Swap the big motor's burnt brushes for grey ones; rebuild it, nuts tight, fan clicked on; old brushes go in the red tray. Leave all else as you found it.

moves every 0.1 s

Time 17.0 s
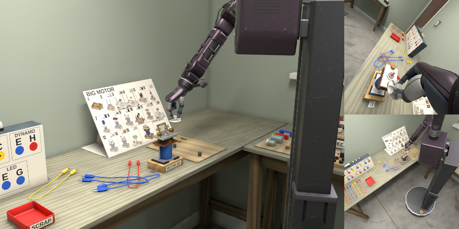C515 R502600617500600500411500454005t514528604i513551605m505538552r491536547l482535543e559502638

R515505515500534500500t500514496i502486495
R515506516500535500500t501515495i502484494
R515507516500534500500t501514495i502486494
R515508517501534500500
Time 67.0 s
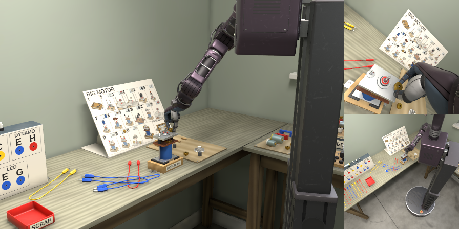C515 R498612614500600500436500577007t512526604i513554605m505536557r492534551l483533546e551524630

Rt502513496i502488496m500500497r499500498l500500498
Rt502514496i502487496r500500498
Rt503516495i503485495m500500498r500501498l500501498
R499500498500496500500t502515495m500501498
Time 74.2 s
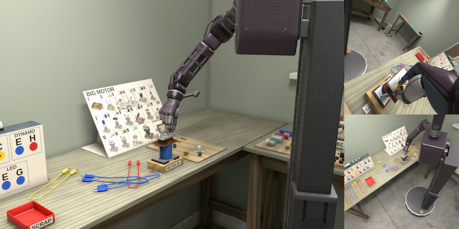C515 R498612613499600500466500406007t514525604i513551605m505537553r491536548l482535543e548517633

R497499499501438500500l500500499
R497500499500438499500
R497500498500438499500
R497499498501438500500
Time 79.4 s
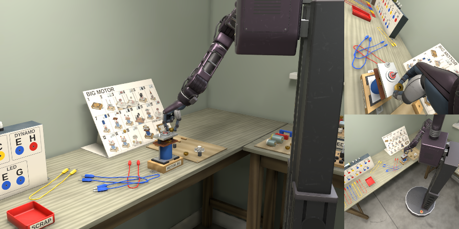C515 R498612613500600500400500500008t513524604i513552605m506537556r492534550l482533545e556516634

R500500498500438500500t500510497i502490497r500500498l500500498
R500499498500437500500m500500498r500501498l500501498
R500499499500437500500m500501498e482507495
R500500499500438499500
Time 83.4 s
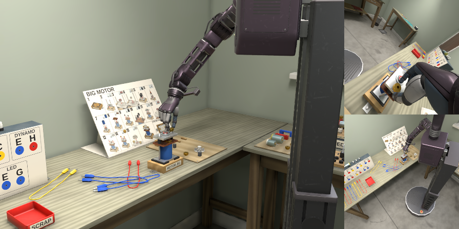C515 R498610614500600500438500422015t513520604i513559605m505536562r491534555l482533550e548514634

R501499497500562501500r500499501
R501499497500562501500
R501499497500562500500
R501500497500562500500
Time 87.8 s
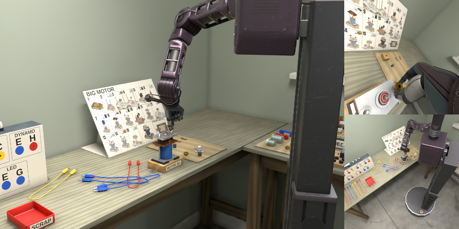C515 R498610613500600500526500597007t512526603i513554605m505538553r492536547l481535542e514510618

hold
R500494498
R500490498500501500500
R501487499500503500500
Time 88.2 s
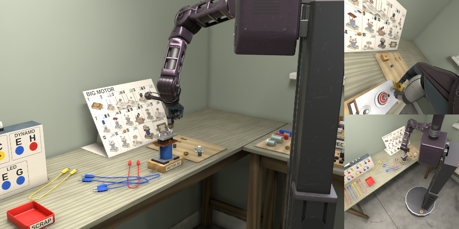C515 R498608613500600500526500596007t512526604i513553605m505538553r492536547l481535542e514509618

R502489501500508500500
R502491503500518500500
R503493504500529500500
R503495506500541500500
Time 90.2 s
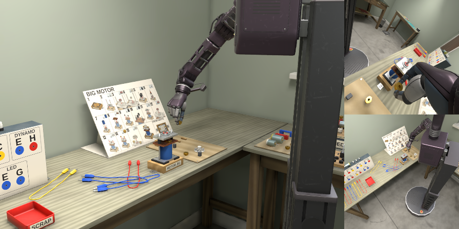C515 R506609631500600500450500413007t512526604i513553605m505538553r492536547l481535542e552514634

R506510510500555501500
R506511510500553501500
R506513511500551501500
R506516510500544500500
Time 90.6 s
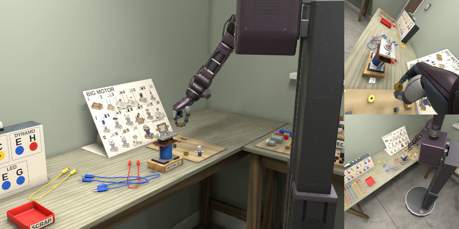C515 R509615637499600500402499480007t512526604i513553605m505538553r492536547l481535542e564515635

R506518510500536499500
R506519509500531500500
R507524511501526500500
R509536514501517500500t502509498
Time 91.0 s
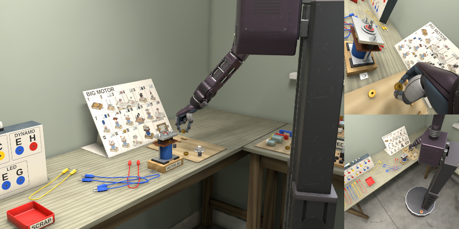C515 R512624643500600499402500522007t512526604i513553605m505538553r492536547l481535542e574526630

R507544514501508500500
R502542508
R500535502
R499525499
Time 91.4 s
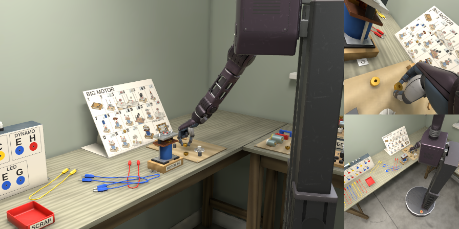C515 R513640647500600500403500526008t513525604i513553605m505537553r492536547l481535542e566539621

R499516499
R500509499
R500506498
hold
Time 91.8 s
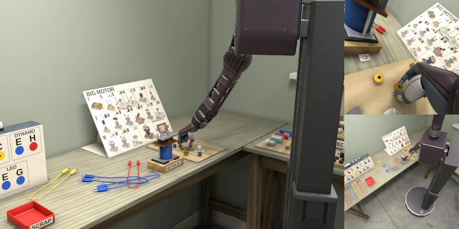C515 R513644647500600500403500525008t513525604i513553605m505537553r492536547l481535542e561544617

hold
hold
hold
R500499499t501506498i501494498
R500498499t500501500i500499500
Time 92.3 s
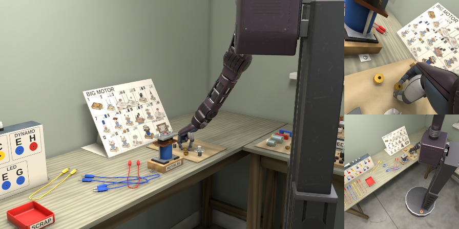C515 R513644646500600500403500525008t513525604i513553605m505537553r492536547l481535542e561544617

R500498499t500498500i500502500
R500496499t500497500i500503500
R500491499
R500484499
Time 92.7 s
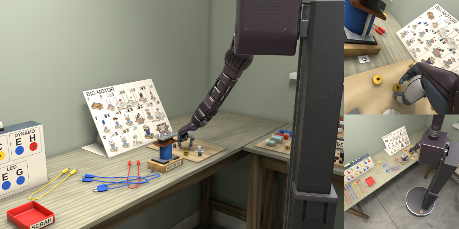C515 R513642647500600500403500525013t513522604i513556605m505538553r492536547l481535542e562543619

R500476498t500499500i500502500m500499504r500500502l500499501
R499469495500501500500t500499500m500500505r500499503l501498504
R496461489500503500500m500500505r500498506l501497504
R492456482499505500500t500499500m500500505l500499505
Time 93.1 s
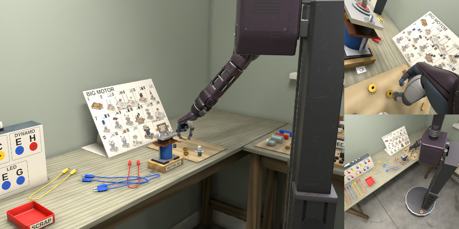C515 R512628644500600500404500528014t513521604i513558605m505537558r492534552l482533546e573534625

R487455474500507501500m500500502r500500503l500500503
R483457468500510501500m500500502r500500502l500500502e521490502
R481462464500512500500i500501500m500500502l500500501
R479467460500512500500r500500501l500500501
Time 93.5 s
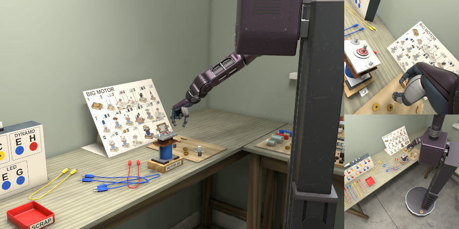C515 R505611631500600500409500542015t513521604i513559605m505537561r492534554l482533549e582529626

R478473457499513500500r500500501
R477478456499514500500m500500501l501500501
R478484457500514500500
R480491461500512500500
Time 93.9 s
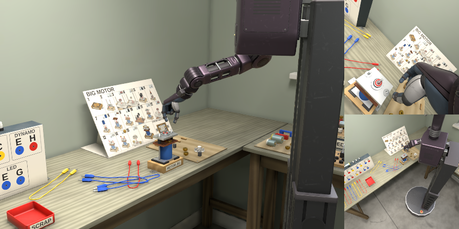C515 R496603614500600500419500559015t513521604i513559605m505537562r492534555l482533550e579539620

R484498469500510500500
R489503479500507500500
R495504489
hold
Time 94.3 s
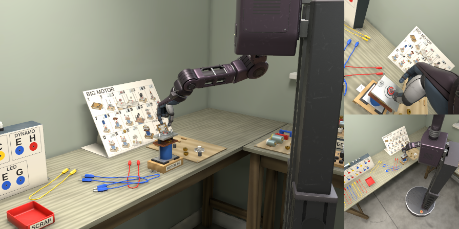C515 R492604607500600500424500565015t513521604i513559605m505537562r492534555l482533550e575548612

R500500499
hold
hold
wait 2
R500500500
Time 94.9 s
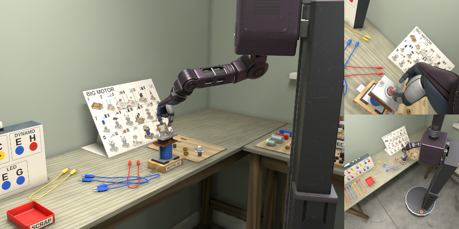C515 R492604607500600500424500565015t513521604i513559605m505537562r492534555l482533550e575548612

R501500501
hold
R500500499
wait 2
Rt500499501i500501501
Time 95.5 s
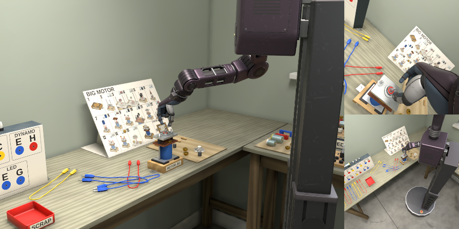C515 R493604607500600500424500565015t513520604i513559605m505537562r492534555l482533550e575548612

Rt500492502i500509502m499501510
Rt500482502i502517502m498510528
Rt500475499i504524499m498535539
Rt500477497i505520497m500546531
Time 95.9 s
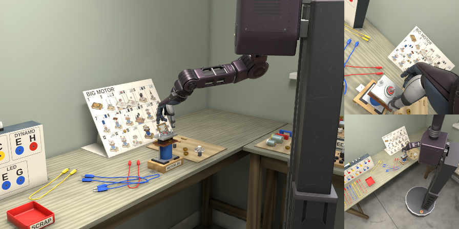C515 R493604607500600500424500565058t513499606i516582606m503557600r492534555l482533550e575548612

Rt500486497i505512497m502538513
Rm502523501
Rm501510499
hold
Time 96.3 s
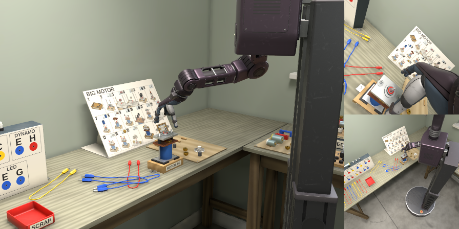C515 R493604607500600500424500565081t513490603i520588605m505589605r492534555l482533550e575548612

Rt500502500i500499500m500499500
R499505499t500509501i500495500m500495500
R499512499i500496500e498502498
R499517498i500499499m500495500e497504496
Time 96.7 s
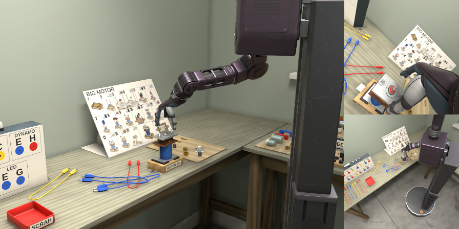C515 R493607607500600500424500565072t513498604i519580607m505585605r492534555l482533550e575549611

R499517498m500495500
R499515498i501503498m500496500
R499513499t500502500i501506498m500499500
R500511499t500508501i500505499m500498500
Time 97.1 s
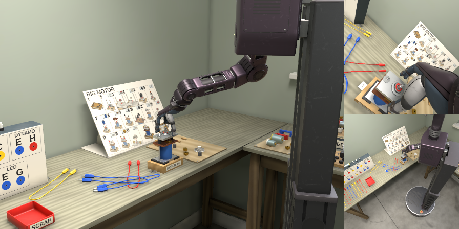C515 R492613607500600500424500565069t513500604i520581607m505581605r492534555l482533550e574551609

R500509499t500507500i500502498m500494500
R500506499t500505500i500494499m500488500
Rt500504500i500492499m500489500
Rt500504500i500491499m500495500
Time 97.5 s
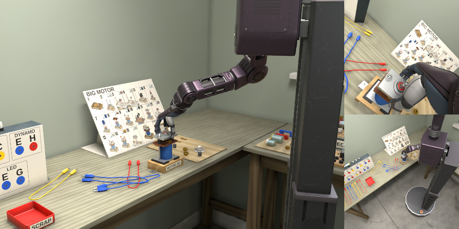C515 R492615607500600500424500565055t513506605i520575606m505571605r492534555l482533550e574552608

Rt500502500i500502500m500499500
Rt500508500i500501500m500497499r500500499l500500499
Rt501514500i500498501m500493499r500500497l500500498
Rt501515499i500495501m500492499
Rt501515498i500495500m500490498l501500498
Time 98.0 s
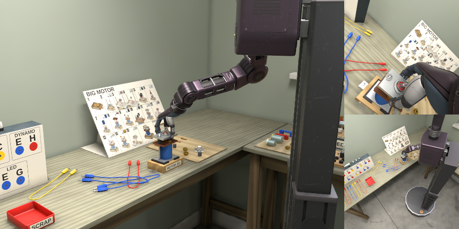C515 R492615607500600500424500565052t513508605i520573606m505572605r492534553l482533548e574552608

R499499500m500489498r500500498l501500498
R499494500r500500498
R499490499r500500498l500500498
R500487499
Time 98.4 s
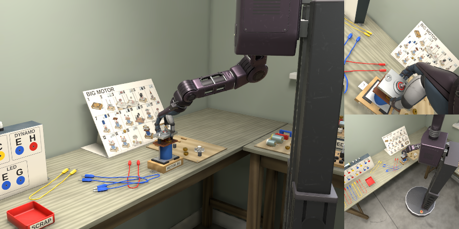C515 R492613607500600500424500565052t513508604i520573606m505572605r492534551l483533546e574551609

R500486499r499500498l500500498
R499486499
R499485499t500515499r500501498l500501499
R500486499
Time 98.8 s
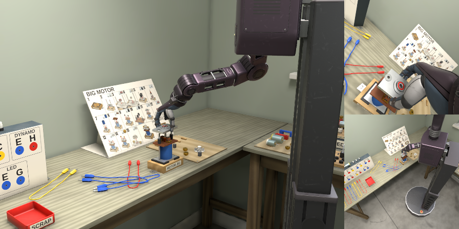C515 R492608607500600500424500565052t513508605i520573606m505572605r492535549l482533544e574550610

R500488500
R500490503
R498490509r499501499l500501499
R497491519
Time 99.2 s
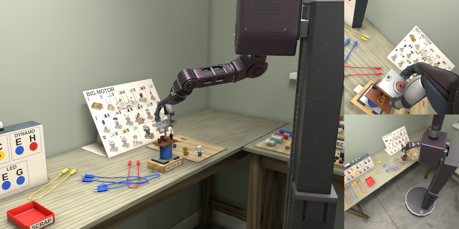C515 R492604609500600500424500565052t513508605i520573606m505572605r491535548l482534543e574548613

R497491526e498484517
R496491532
R496490534
R496490535
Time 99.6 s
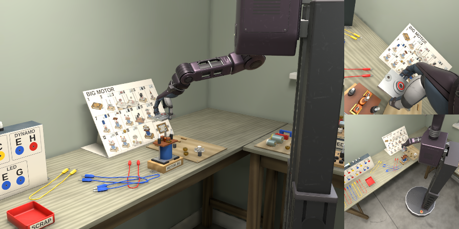C515 R491601621500600500424500565052t513508605i520573606m505572605r491536547l482535543e574541619

R496490534
R495490535
R496490535
R496490535
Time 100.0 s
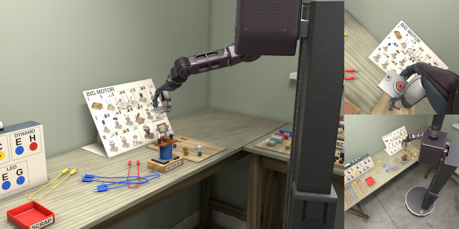C515 R489596638500600500424500565052t513508605i520573606m505572605r491536547l482535543e573535625

R496490534
R496491535
R495491535
R496492534
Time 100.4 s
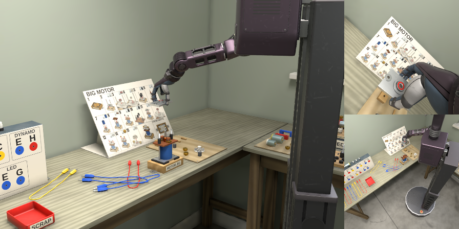C515 R487593653500600500424500565052t513508605i520573606m505572605r491536547l482535543e570530628

R496492532
R497494525
R498496518
R499498509
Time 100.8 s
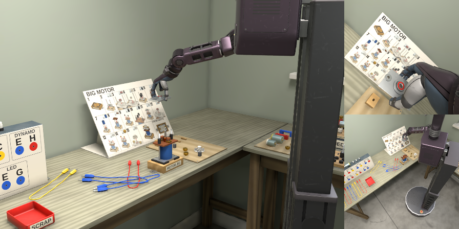C515 R486591662500600500424500565052t513508605i520573606m505572605r491536547l482535543e566527630

hold
hold
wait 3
R501499498
hold
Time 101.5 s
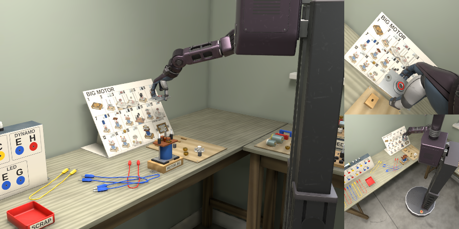C515 R486591663500600500424500565052t513508605i520573606m505572605r491536547l482535543e566527630

hold
hold
R500500498
R500505499e499504501
R500511499e499510501
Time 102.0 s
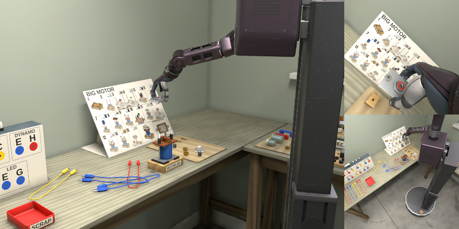C515 R486593663500600500424500565052t513508605i520573606m505572605r491536547l482535543e566528630

R500517499e499517501
R500523498e499522500
R500528498t499515498e498526498
R500523499e499523499
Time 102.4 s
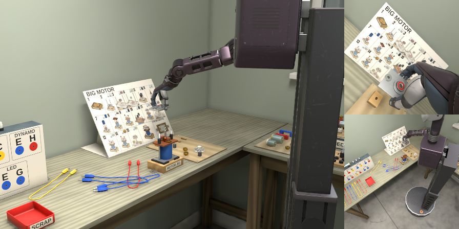C515 R486603663500600500424500565052t513508605i520573606m505572605r491536547l482535543e566537630

R500520499e500521500
R501519499e500520501
R501521498e500522500
R500521499e500522500
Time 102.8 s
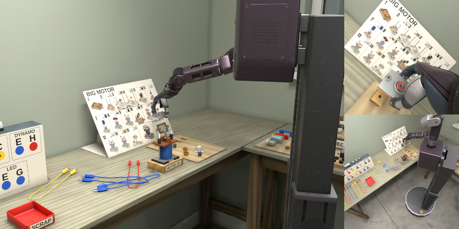C515 R486612663500600500424500565052t512508604i520573606m505572605r491536547l482535543e566545630

R500521499e499523500
R500521499e500522500
R500521498e500521500
R500520498e500521500
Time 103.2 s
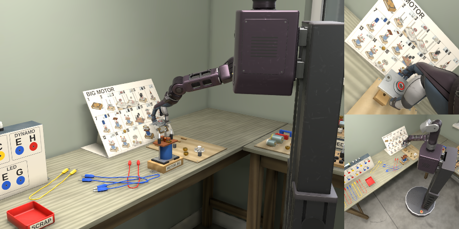C515 R486621663500600500424500565052t512508604i520573606m505572605r491536547l482535543e565555629

R500519499e500521500
R500519499e500520500
R500519499e500519501
R501520499e500521501
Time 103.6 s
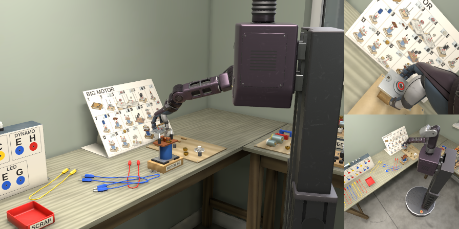C515 R486630663500600500424500565052t512508604i520573606m505572605r491536547l482535543e565563630

R500518499e501521501
R500514499e501518502
R500508499e501511502
hold
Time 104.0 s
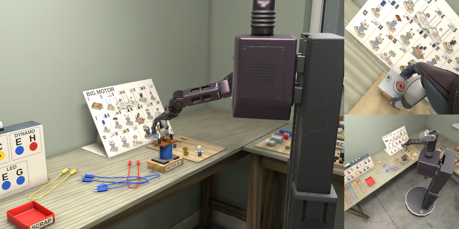C515 R486635663500600500424500565052t512508604i520573606m505572605r491536547l482535543e566570630

hold
Rt501514499m500490499
hold
hold
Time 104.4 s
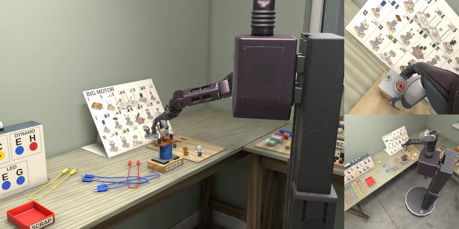C515 R486635663500600500424500565052t513508605i520573606m505572606r491536547l482535543e566570630

R500503499
R501506499499500500500
R501507499
R501506500499500500500
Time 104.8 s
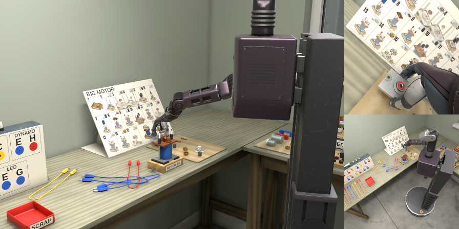C515 R486638663500600499424501565052t513508605i520573606m505572606r491536547l482535543e565571630

R500505499
R500503499
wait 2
Rt500507499i500498500m500495499
R500499499t499500500i500499500m500499500
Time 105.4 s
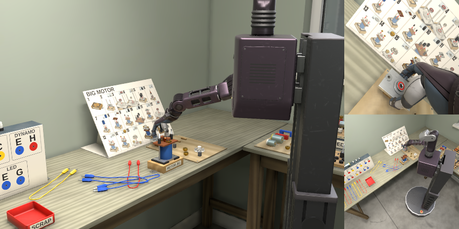C515 R486639663500600498424501565052t513508605i520573606m505572606r491536547l482535543e565572629

R500498499t500498500i500502500m500502500
R500497499t500496500i500505500m500504500
R500492498t500492500i500508500m500507500r500500501l500500501
R500486498500499500500i500504500r500499504l501498502
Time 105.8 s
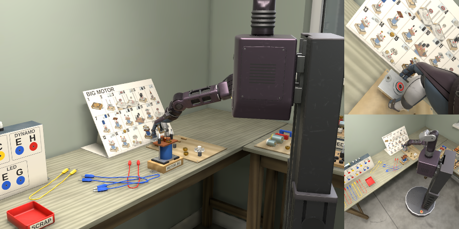C515 R486638663500600498424501565059t513505605i520577606m505575606r491536547l482535543e565572630

R500479494500497500500t500496500r500499503l500499504
R500474489500493500500r501498503l500499503
R500467483500489500500r500498503
R500461480501486500500l500500501
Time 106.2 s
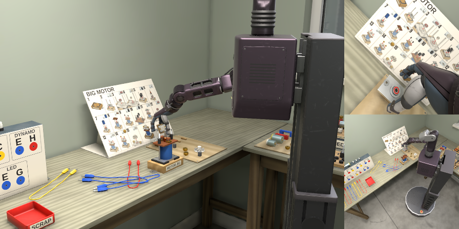C515 R486629660500600498420501560068t513499605i520579606m505580606r492534551l482533547e569564633

R500457477501485500500r500500502l500500501
R500456476500484500500l500500501
R500458476500484500500r500500501l501500501
R500463479500486500500r500500501l501500501
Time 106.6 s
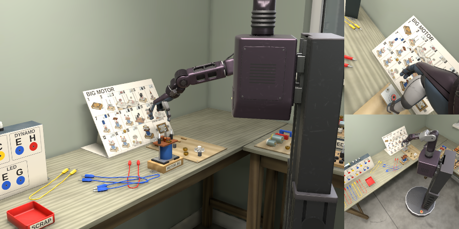C515 R486610650500600500408500539068t513499605i520579606m505580606r492533554l482533548e573548637

R500472483500489500500l500500501
R500480488500492499500r500501501l500500501
R500490493l500500501
R499496497500498500500
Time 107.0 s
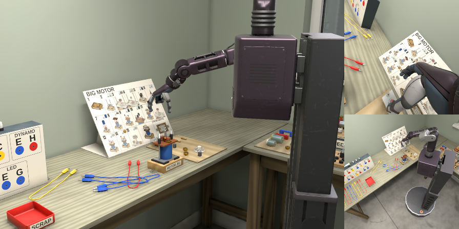C515 R486601645500600500404500527068t513499605i520579606m505580606r492534555l482533549e573540638

hold
R500500499
hold
hold
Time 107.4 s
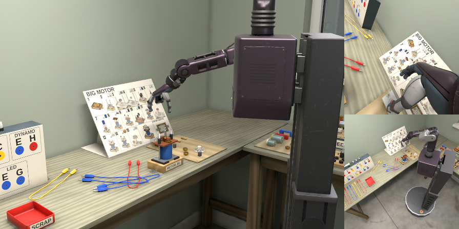C515 R486601645500600500404500527068t513499605i520579606m505580606r492534555l482533550e573540638

B502503500
B506510501
B513522502
B521533503
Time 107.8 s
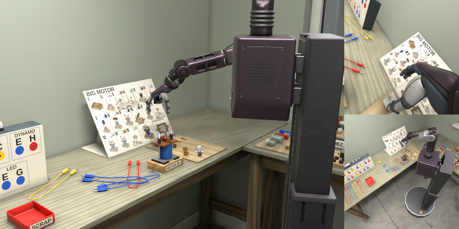C515 R483601642500600500404500526068t513499605i520579606m505580606r492534555l482533550e570540635

B527543504
B531549505
B533554505
B534555505
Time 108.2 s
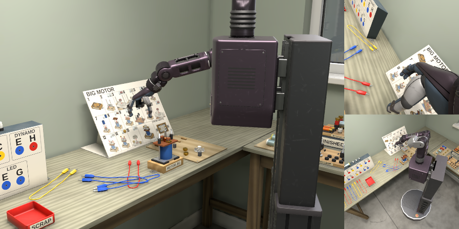C515 R464601623500600500403500525068t513499605i520579606m505580606r492534555l482533550e552540618

B533553505
B531549505
B527543504
B521533503
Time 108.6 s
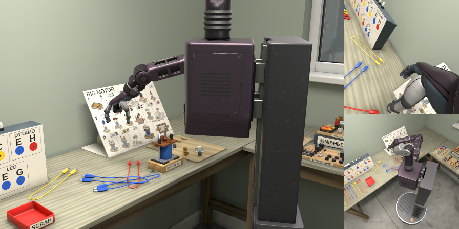C515 R445601604500600500403500524068t513499605i520579606m505580606r492534555l482533550e533540600

B514523502
B507512501
hold
hold
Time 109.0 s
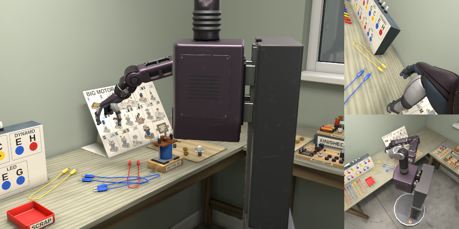C515 R440601598500600500403500524068t513499605i520579606m505580606r492534555l482533550e528539594

hold
hold
hold
hold
